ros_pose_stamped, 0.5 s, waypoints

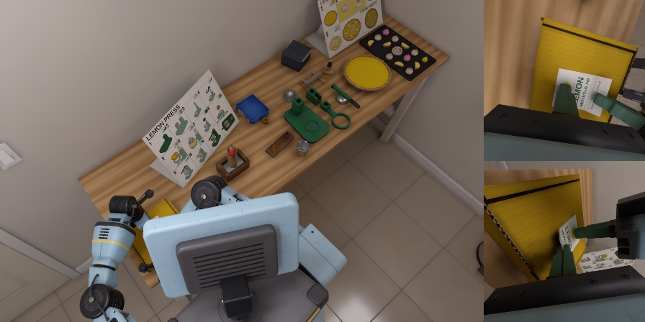R 467 4 96, 78 -27 -56, 57 -5 82, 0. L 540 -6 94, -11 -19 -97, -99 11 9, 0. Base. Camera -59 78 1451, 35 -34 -87, -71 -71 -1
right_pose: {position: {x: 0.4675, y: 0.0043, z: 0.0962}, orientation: {x: 0.683, y: 0.562, z: 0.243, w: 0.399}}
right_gripper: {position: 0.0002}
left_pose: {position: {x: 0.5398, y: -0.0062, z: 0.0938}, orientation: {x: 0.668, y: -0.736, z: 0.034, w: 0.107}}
left_gripper: {position: 0.0000}
base: {forward: 0.0000, left: 0.0000, turn_left: 0.000}

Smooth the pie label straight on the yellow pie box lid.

right_pose: {position: {x: 0.4697, y: 0.0041, z: 0.1012}, orientation: {x: 0.685, y: 0.562, z: 0.244, w: 0.395}}
right_gripper: {position: 0.0152}
left_pose: {position: {x: 0.5389, y: -0.0065, z: 0.0898}, orientation: {x: 0.668, y: -0.735, z: 0.031, w: 0.108}}
base: {forward: 0.0000, left: -0.0002, turn_left: 0.000}
